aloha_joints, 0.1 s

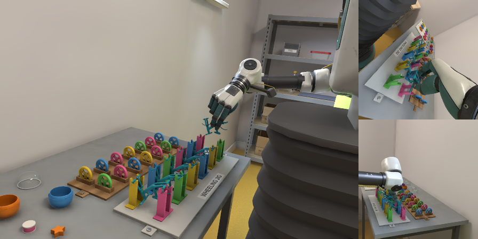R joints -14 61 103 -78 59 81, 353 -272 122, 35 9 -93, 1 99 10, 1, tips 16 37 125, 23 54 125, 7 53 126, -10 43 56, -22 42 51. Torso joints 370. Base. Camera 103 555 359, 41 -87 -26, -89 -45 10
[-0.236, 1.058, 1.802, -1.358, 1.037, 1.408, 0.01, 0.016, 0.037, 0.125, 0.023, 0.054, 0.125, 0.007, 0.053, 0.126, -0.010, 0.043, 0.056, -0.022, 0.042, 0.051, 0.370, 0.000, 0.000, 0.000]

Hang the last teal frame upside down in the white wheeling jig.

[-0.231, 1.052, 1.800, -1.365, 1.042, 1.410, 0.00, 0.015, 0.048, 0.121, 0.023, 0.051, 0.124, 0.006, 0.044, 0.121, -0.011, 0.042, 0.056, -0.021, 0.041, 0.051, 0.370, 0.000, 0.000, 0.000]
